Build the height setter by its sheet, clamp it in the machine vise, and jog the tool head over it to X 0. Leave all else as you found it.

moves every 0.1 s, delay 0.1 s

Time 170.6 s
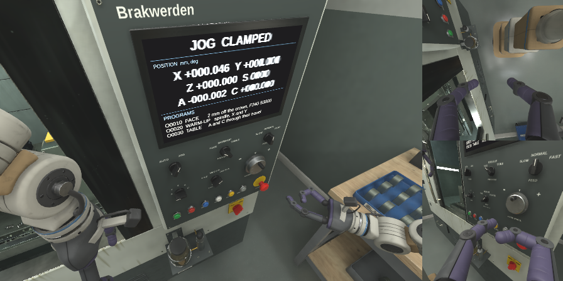C541 R560626326412505547547500588000t500500647i500511608e611601243 L452601279500600500527500404052t500535646i500466647e409498263 E485540

Rt500489503i500503511
Rt500465507i500520531
Rt500442504i500546538
Rt500442498i500556527
Rt500457492i500541510
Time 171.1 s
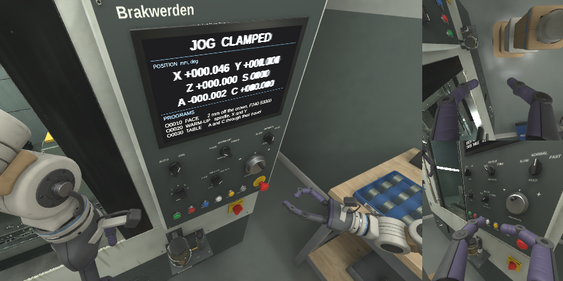C541 R560626326412505547547500588066t500457654i500539644e611601243 L452601279500600500527500404052t500535646i500466647e409498263 E485540

Ri500524499
hold
hold
Rt500499500
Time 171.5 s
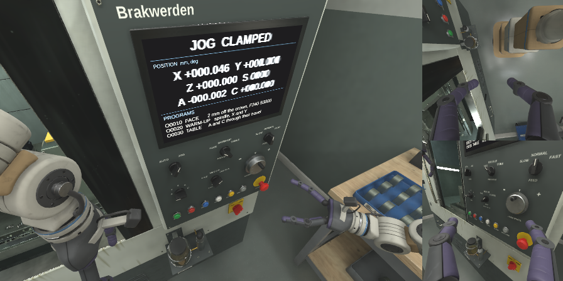C541 R560626326412505547547500588126t500426646i500573647e611601243 L452601279500600500527500404052t500535646i500466647e409498263 E485540

hold
hold
hold
hold
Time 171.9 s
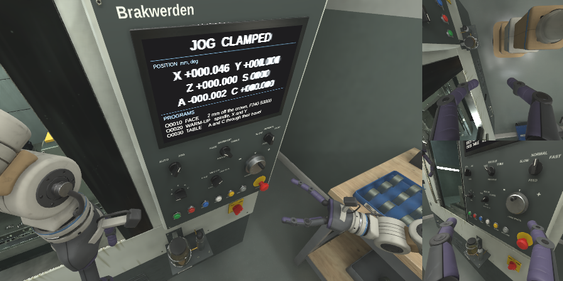C541 R560626326412505547547500588126t500425646i500574647e611601243 L452601279500600500527500404052t500535646i500466647e409498263 E485540

hold
hold
hold
hold
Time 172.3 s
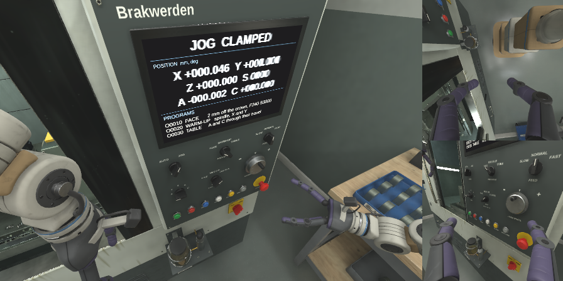C541 R560626326412505547547500588126t500425646i500574647e611601243 L452601279500600500527500404052t500535646i500466647e409498263 E485540

hold
hold
hold
hold
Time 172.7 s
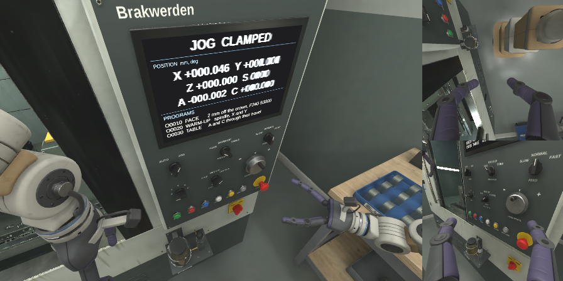C541 R560626326412505547547500588126t500425646i500574647e611601243 L452601279500600500527500404052t500535646i500466647e409498263 E485540

done
